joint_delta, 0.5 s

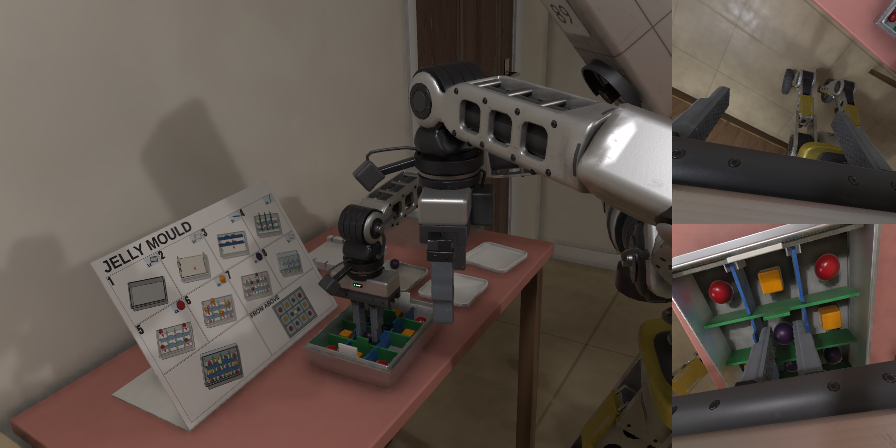R joints 81 13 -92 79 -98 84 -8, 472 -16 45, 0 0 -100, 96 -27 0, 21. L joints -4 119 34 124 -49 95 -134, 288 282 315, 0 0 -100, 0 -100 0, 110. Torso joints 403. Base. Camera 211 890 647, 29 -88 -38, -96 -28 -8

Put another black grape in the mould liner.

R489498493494491488498498 B500500500
